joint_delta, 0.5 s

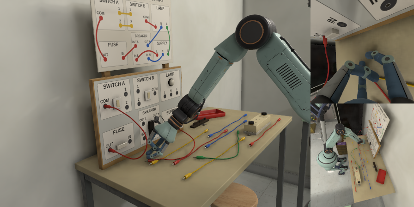R joints -4 18 113 89 28 57, 552 159 28, 49 52 -71, -48 -52 -71, 27, tips 0 28 102, 15 9 146, -16 9 147. Torso joints 92. Base. Camera -84 804 425, 65 -73 -21, -75 -66 -6

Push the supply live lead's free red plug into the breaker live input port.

R499499502502499498499t500500500i500500500m502501501
